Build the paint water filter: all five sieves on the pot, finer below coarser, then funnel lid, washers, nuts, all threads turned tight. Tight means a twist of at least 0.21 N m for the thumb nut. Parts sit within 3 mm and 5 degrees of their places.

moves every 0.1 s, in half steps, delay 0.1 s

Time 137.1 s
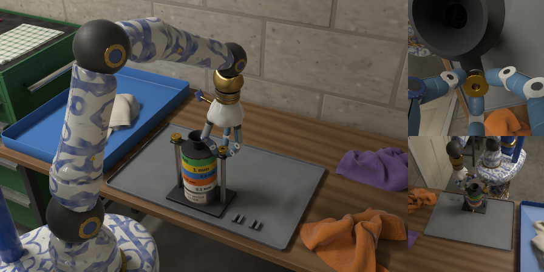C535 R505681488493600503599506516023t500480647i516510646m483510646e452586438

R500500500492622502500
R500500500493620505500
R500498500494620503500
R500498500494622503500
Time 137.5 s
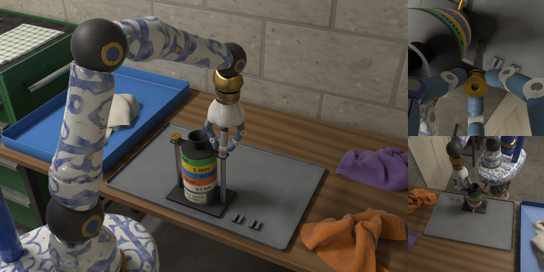C535 R505681488493600503574507433022t500480647i516510646m483510646e451586439

R498498499494622503500
R500498500493622505500
R500498500493618505500
R499498502494610503500t500506497i492495496m509495496
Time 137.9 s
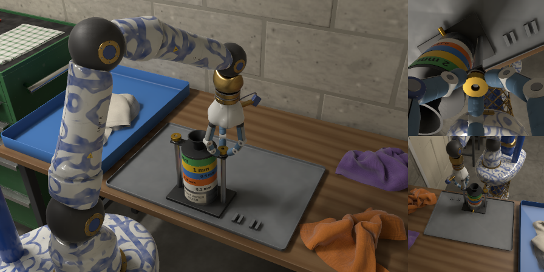C535 R505681488494600503495502400022t500481646i516510646m483510646e449586441

R497498501495572502500t500502499i497498499m503498499
R499498502499518502500t500499500i501500500m499500500
R500496500503454499500t500498500
R500494500506406497500t500498500i501501500m498501500
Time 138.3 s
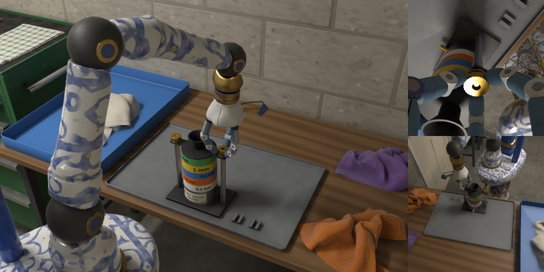C535 R505681488494600503459500409025t500480646i518511647m482511647e449586442

R500490500506384497500t500497500m498501499
R500490500506382497500t500497500i502501499m497502499
R500494500506380497500m499501500
R501496498509378496500i502501500
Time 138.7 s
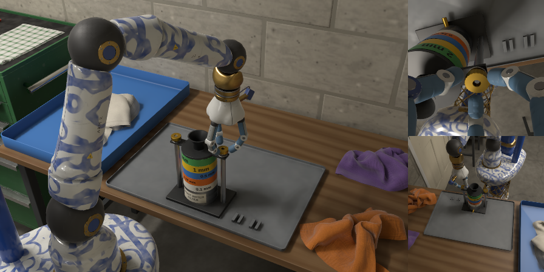C535 R505679488494600502540505408030t500476647i519512646m480512646e449586440

R501498498508378498500m500500501
R500500500506380497500i502500500
R500504500507380495500
R500508500509380496500
